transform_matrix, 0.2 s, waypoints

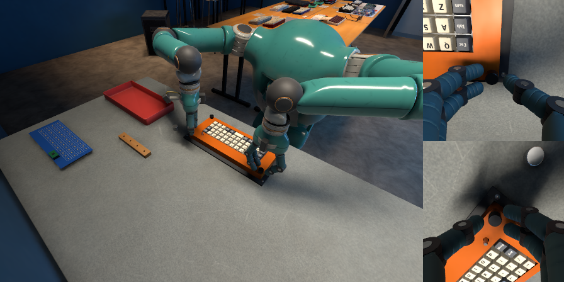R 518 -135 49, 1 -1 -100, -73 -68 0, 21, tips 0 -19 146, 12 19 147, -12 19 147. L 512 140 50, -1 0 -100, 2 100 0, 21, tips 0 19 146, 12 -19 147, -12 -19 147. Base. Camera 887 257 501, -56 -46 -69, -64 76 1
right matrix: 0.680 -0.734 0.006 0.518 -0.734 -0.680 -0.012 -0.135 0.013 0.004 -1.000 0.049; gripper: 0.021; thumb: 0.000 -0.019 0.146; index: 0.012 0.019 0.147; middle: -0.012 0.019 0.147
left matrix: -1.000 0.016 -0.005 0.512 0.016 1.000 0.000 0.140 0.005 0.000 -1.000 0.050; gripper: 0.021; thumb: 0.000 0.019 0.146; index: 0.012 -0.019 0.147; middle: -0.012 -0.019 0.147
base: 0.000 0.000 0.000

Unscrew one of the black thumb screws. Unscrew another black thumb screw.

right matrix: 0.443 -0.896 0.002 0.519 -0.896 -0.443 -0.013 -0.135 0.013 0.004 -1.000 0.054
left matrix: -0.943 0.332 -0.005 0.513 0.332 0.943 0.001 0.140 0.005 0.000 -1.000 0.055; thumb: 0.000 0.020 0.146
